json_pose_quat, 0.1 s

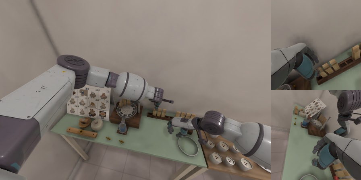R 506 -213 132, 0 0 -100, 62 78 0, 20, tips 21 38 153, 34 78 155, 9 78 155. L 730 -107 137, 3 -1 -100, -99 12 -3, 24, tips 21 -36 153, 33 -80 155, 9 -81 154. Base. Head 6 38. Camera 156 9 745, 78 8 -62, 11 -99 0
{"right": {"position": [0.506, -0.213, 0.132], "rotation": [0.002, 0.331, 0.944, 0.002], "gripper": 0.020, "thumb": [0.021, 0.038, 0.153], "index": [0.034, 0.078, 0.155], "middle": [0.009, 0.078, 0.155]}, "left": {"position": [0.730, -0.107, 0.137], "rotation": [0.009, -0.663, 0.749, -0.013], "gripper": 0.024, "thumb": [0.021, -0.036, 0.153], "index": [0.033, -0.080, 0.155], "middle": [0.009, -0.081, 0.154]}, "base": [0.000, 0.000, 0.000], "head": [0.106, 0.667]}

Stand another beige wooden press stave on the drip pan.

{"right": {"position": [0.506, -0.213, 0.133], "gripper": 0.019, "middle": [0.009, 0.078, 0.154]}, "left": {"position": [0.729, -0.104, 0.126], "index": [0.033, -0.079, 0.155]}}
